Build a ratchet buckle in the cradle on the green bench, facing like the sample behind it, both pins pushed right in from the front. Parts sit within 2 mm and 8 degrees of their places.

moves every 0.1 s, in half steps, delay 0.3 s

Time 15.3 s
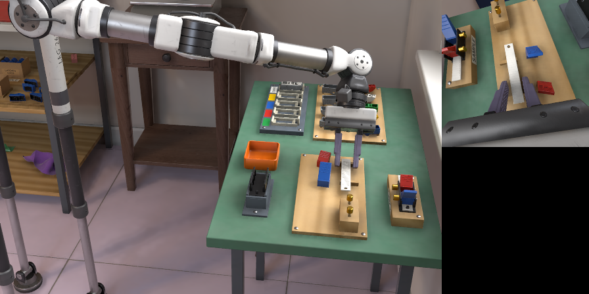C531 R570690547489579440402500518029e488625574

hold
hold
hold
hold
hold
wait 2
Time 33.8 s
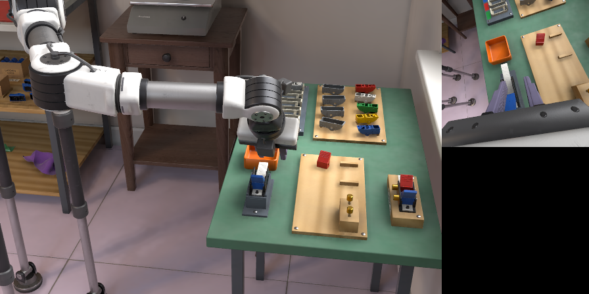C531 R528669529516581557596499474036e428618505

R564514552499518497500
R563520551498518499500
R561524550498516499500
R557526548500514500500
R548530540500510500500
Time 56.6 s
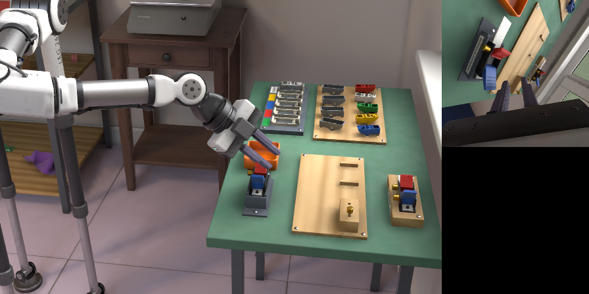C531 R527670522573569501557439555023e396619501

R525500482528522503500
R524500484528522503500
R524500484529520506500
R525500482529520506500
R526500483527522505500
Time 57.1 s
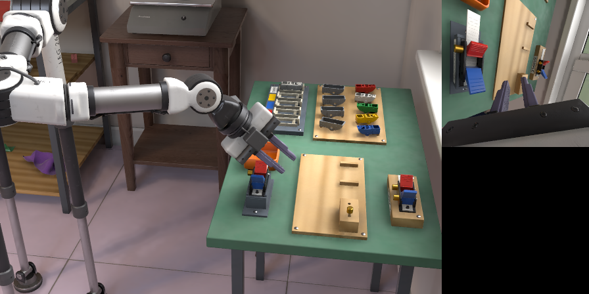C531 R534669517571570507567430524023e402623501

R525502482526522506500
R525500482528522507500
R525502482528522507500
R526502483528522507500
R525502482525522508500
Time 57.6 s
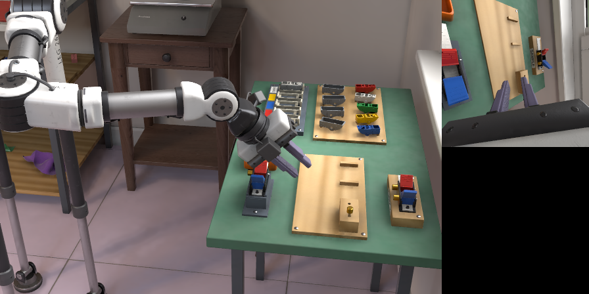C531 R541669513569571512572431491023e409626502

R524504484525522508500
R524504484527522509500
R525504482527522509500
R525504482525524508500
R525504482524524510500
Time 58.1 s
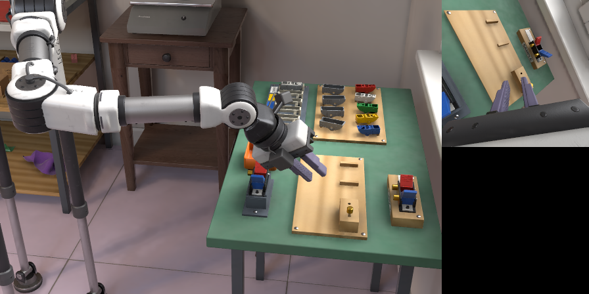C531 R547670508567573517572443459023e417628503

R525504482526522511500
R524506484526522511500
R524508484524524510500
R524508484524524510500
R522510483523522512500
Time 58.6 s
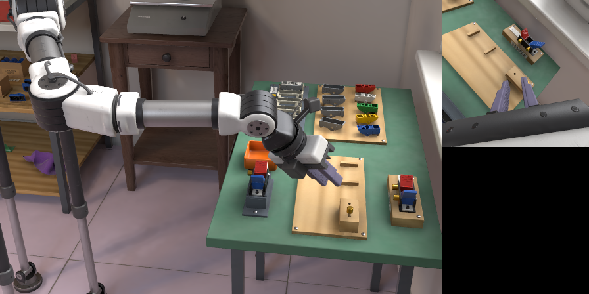C531 R554671503564574522565464433023e426628506

R522512483523522512500
R521514485523522512500
R517516487520520510500
R513516489515516509500
R509512493509510505500
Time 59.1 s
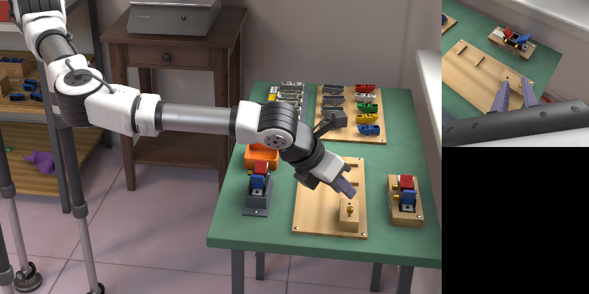C531 R560673499561575526551488415023e437629510

R505508499503506502500
R501506498
hold
R500500500500500500500
hold
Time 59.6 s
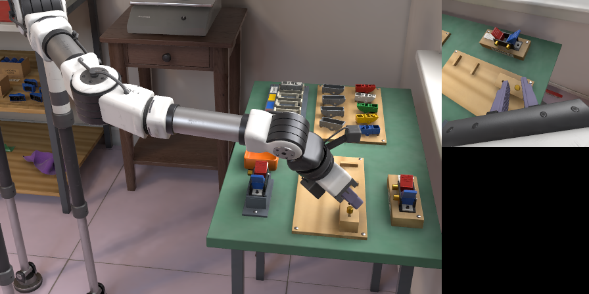C531 R563677497560575527542500409023e443629513

hold
R500504500
R502510501
R502516501500502500500
R502520501
R500516500
R500510500
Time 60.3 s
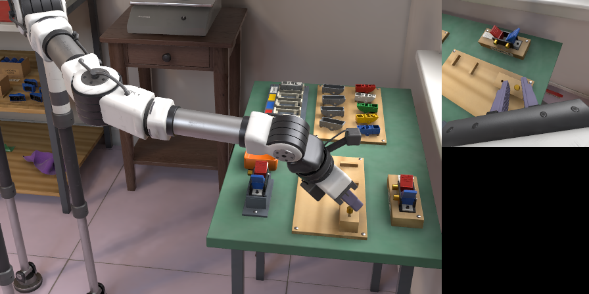C531 R563678497560575527541500409023e443630513

hold
hold
R500500500500500500477
hold
hold
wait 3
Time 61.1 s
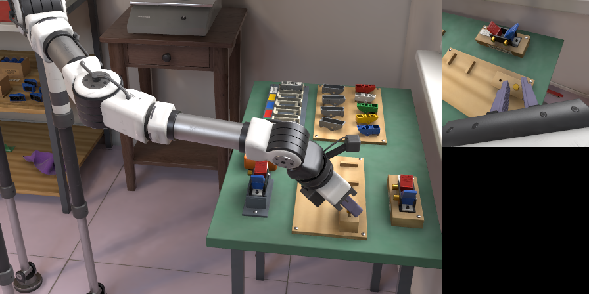C531 R564681497560575527541500409023e444631514

hold
hold
R500494500
R500484500
R500470500
R500460500
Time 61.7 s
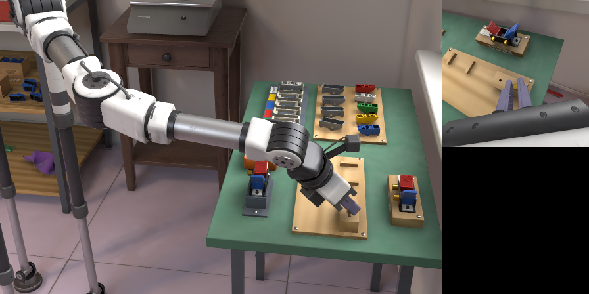C531 R564681497560575527541500409010e444631514

R498452499498498499500
R495452501497496498500
R487460506491490495500
R480472509486486492500
R474482512481482489500
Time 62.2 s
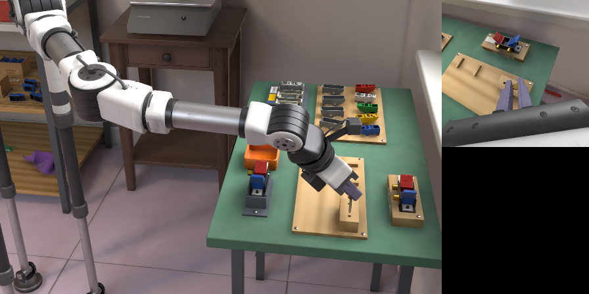C531 R563671497560575526542498409010e443627512

R468488514477478488500
R467492515477476488500
R467492515477476488500
R466494517474476489500
R465494516474476489500
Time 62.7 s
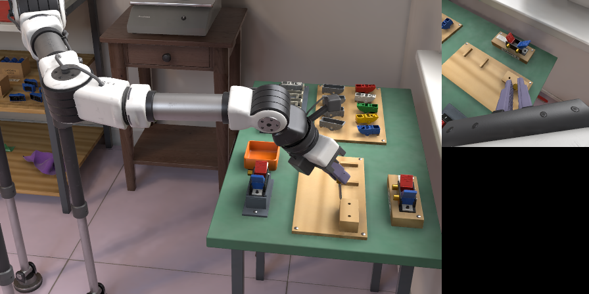C531 R556665500563574523554479419010e432625507

R466494514474476489500
R467494515476476490500
R466494517476476490500
R465496516473478491500
R466496514473478491500
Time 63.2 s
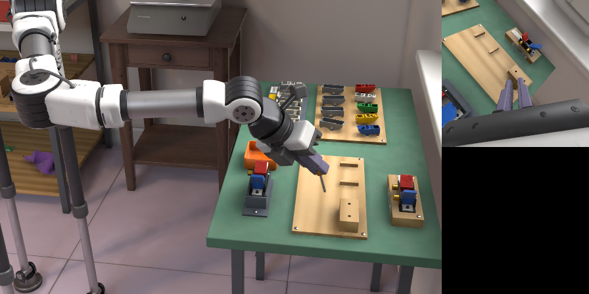C531 R547664504566573519567455440010e419626503

R467496515473476491500
R467498515472476493500
R466498514472478493500
R466498514472478493500
R465498516472478493500
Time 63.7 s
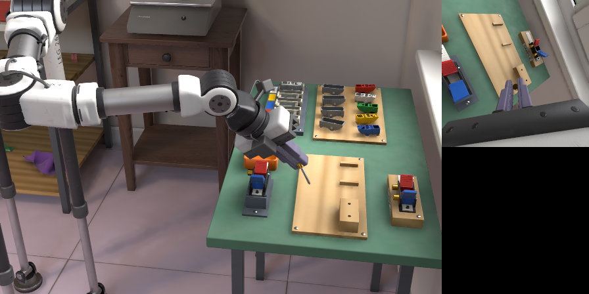C531 R538663509568571515572438470010e408625501

R466498517472478493500
R466500517473478495500
R466502514473478495500
R466502514471478494500
R466502514470480496500
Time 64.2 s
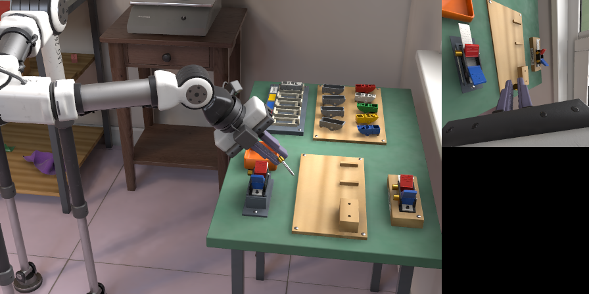C531 R528663513571570510570429503010e397623501

R467504515470480496500
R467506515470478496500
R465506516472478497500
R466508517470480499500
R467510515469480498500
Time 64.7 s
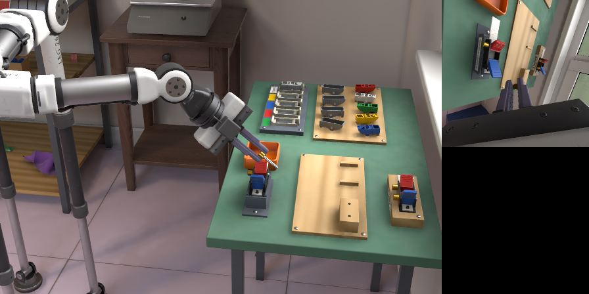C531 R519664517572569504563432536010e388621501

R468512514469478498500
R468514514470478499500
R471518513470480499500
R473522514469480500500
R476524513469480500500
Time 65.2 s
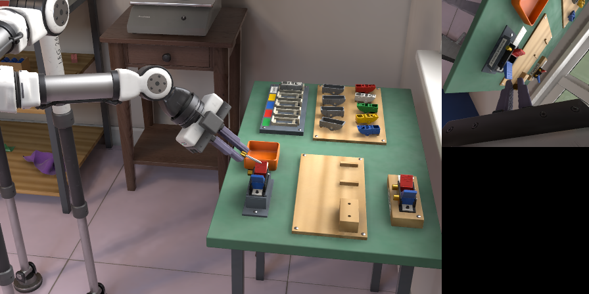C531 R510667522573568499552446566010e380617503

R479528511469480500500
R483532509469480500500
R489534507468480502500
R492534505468482502500
R495536504468482502500
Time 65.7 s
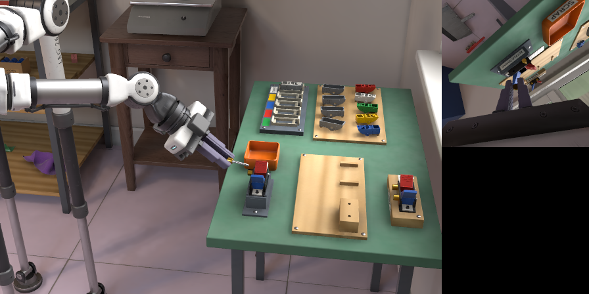C531 R504673525574567493537468587010e375617504

R501536503473482502500
R504532500477486503500
R503524499486492501500
R501514498491496499500
R501506498
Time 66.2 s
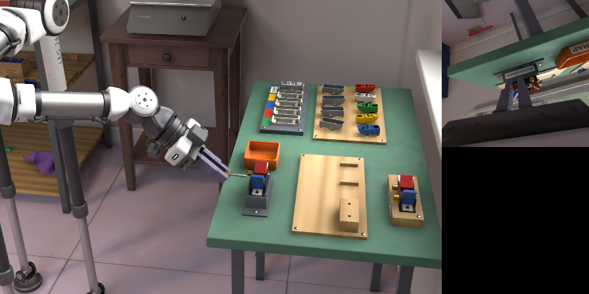C531 R502683526575565487521494598010e376620504

R500502500
hold
R500500500
hold
R501500498
R500500496501498503500
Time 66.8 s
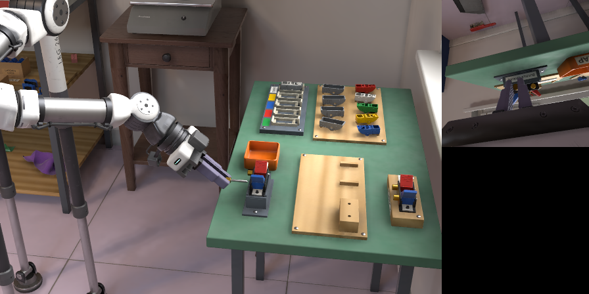C531 R503686526575565486519500598010e377623504

R503500495
R508500498
R512500500
R511500497
R511500497
R511500497
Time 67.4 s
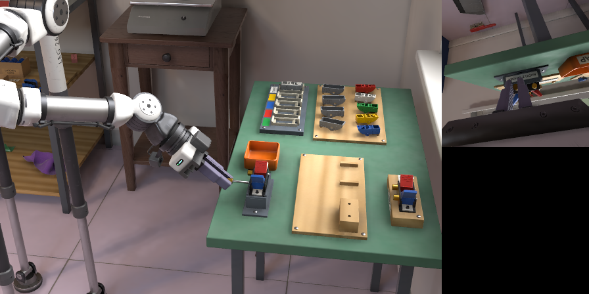C531 R504686525574566486518500598010e379621503

R510500499
R510500499
R511500497
R511502497
R511500497
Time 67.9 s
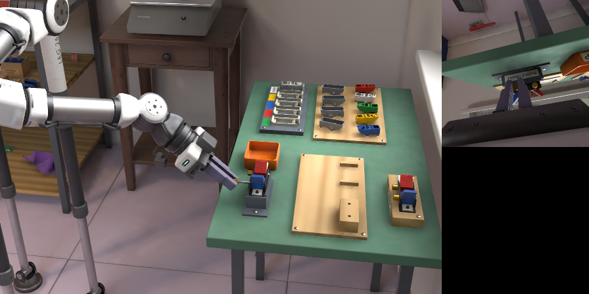C531 R507686524574566486518500598010e382621502

R512500500
R513500498
R511500497
R511500497
R510500499
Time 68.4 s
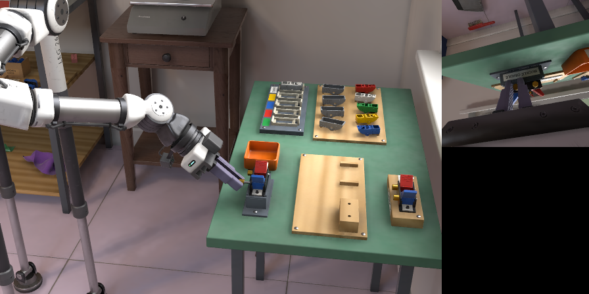C531 R510686524574565486518500598010e385621502

R508500498
R507502500
R505502499
R505500499
R505500499
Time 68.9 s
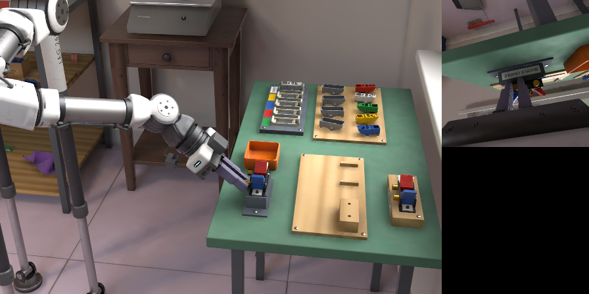C531 R513686523574565486518500598010e387621502

R508500498
R500500500500500500500
hold
hold
hold
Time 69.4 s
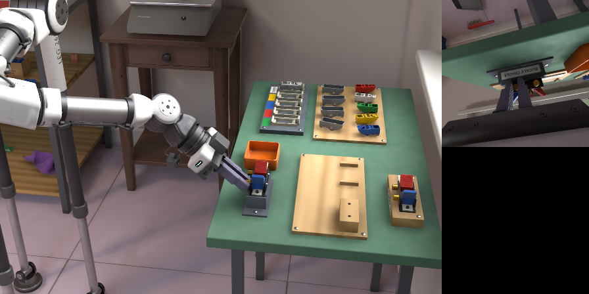C531 R513686523574566487518500598010e388621501

hold
hold
R501500498500500500513
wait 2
R502502501
hold
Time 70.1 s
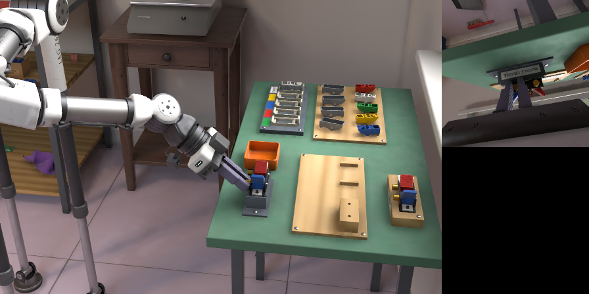C531 R513686523574566487518500598010e388621501

hold
hold
hold
R500500500
R497496501
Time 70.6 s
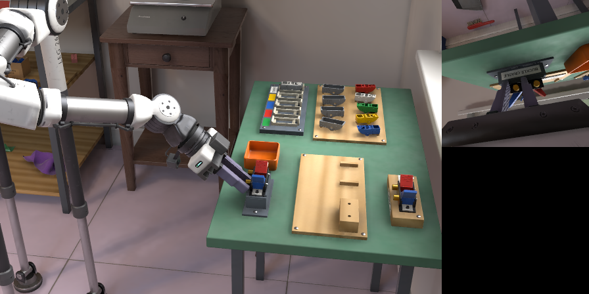C531 R513686523574566487518500598023e388621501

R493488500
R487478502
R485468502500500504536
R486458501503500511500
R490448501504500516500
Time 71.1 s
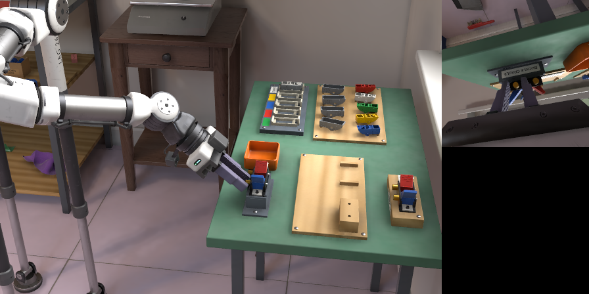C531 R512684523574566487518500598023e388620501

R495450501504500521500
R500454500504500521500
R503466499502500515500
R503478499501500510500
R501490498501500505500
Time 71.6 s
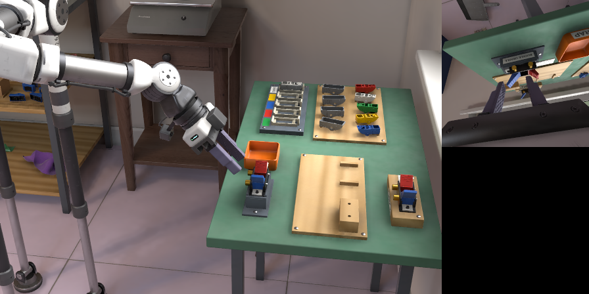C531 R509672524565575488518500598049e390599502

R499498497501500503500
hold
hold
hold
hold
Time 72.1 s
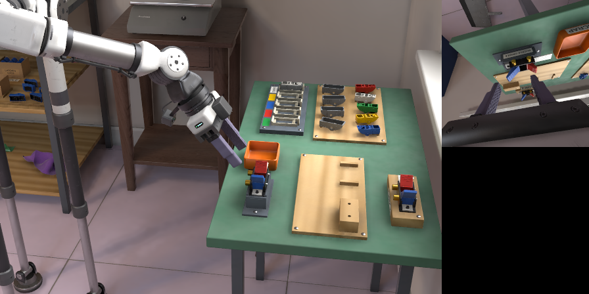C531 R510668524559580489518500598059e395587504

hold
hold
hold
hold
hold
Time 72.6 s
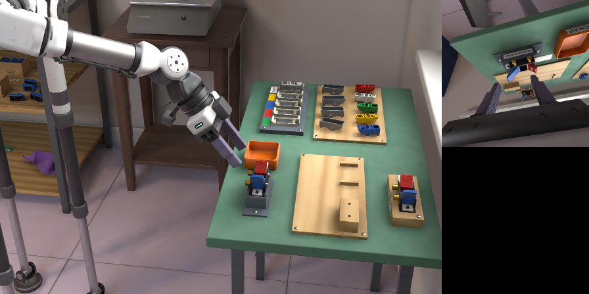C531 R510668524559580489518500598059e395587504

hold
hold
hold
hold
hold
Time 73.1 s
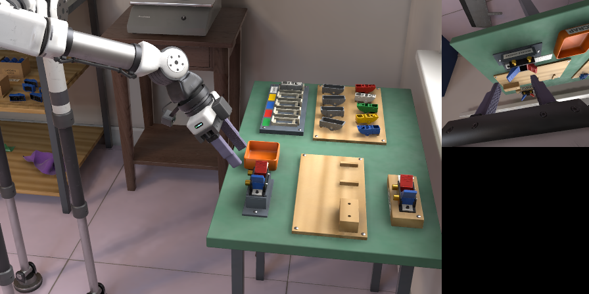C531 R510668524559580489518500598059e395587504

done
